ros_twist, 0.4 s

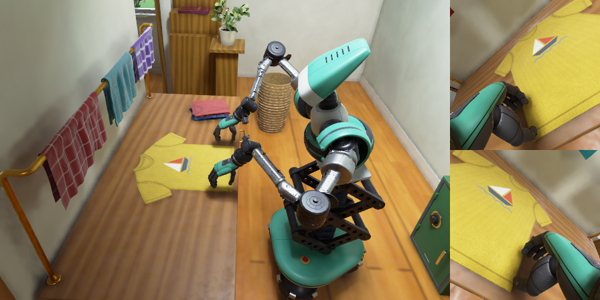R 509 -140 843, 1 0 -100, 100 -8 1, 47, tips 15 16 124, 21 77 126, 4 78 126, -12 78 122, -28 80 109. L 529 157 836, 0 0 -100, -100 9 0, 46, tips 15 -16 124, 21 -78 126, 4 -77 125, -12 -78 122, -28 -80 109. Base. Camera 571 1162 1737, -4 -81 -59, -100 3 2

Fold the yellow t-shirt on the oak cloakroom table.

right_twist: {linear: {x: 0.007, y: 0.001, z: -0.035}, angular: {x: 0.00, y: 0.00, z: 0.00}}
right_gripper: {position: 0.047}
right_thumb: {thumb_x: 0.000, thumb_y: 0.000, thumb_z: 0.000}
right_index: {index_x: 0.000, index_y: 0.000, index_z: 0.000}
right_middle: {middle_x: 0.000, middle_y: 0.000, middle_z: 0.000}
right_ring: {ring_x: 0.000, ring_y: 0.000, ring_z: 0.000}
right_little: {little_x: 0.000, little_y: 0.000, little_z: 0.000}
left_twist: {linear: {x: 0.004, y: -0.005, z: -0.034}, angular: {x: 0.00, y: 0.00, z: 0.00}}
left_gripper: {position: 0.046}
left_thumb: {thumb_x: 0.000, thumb_y: 0.000, thumb_z: 0.000}
left_index: {index_x: 0.000, index_y: 0.000, index_z: 0.000}
left_middle: {middle_x: 0.000, middle_y: 0.000, middle_z: 0.000}
left_ring: {ring_x: 0.000, ring_y: 0.000, ring_z: 0.000}
left_little: {little_x: 0.000, little_y: 0.000, little_z: 0.000}
cmd_vel: {linear: {x: 0.000, y: 0.000}, angular: {z: 0.000}}
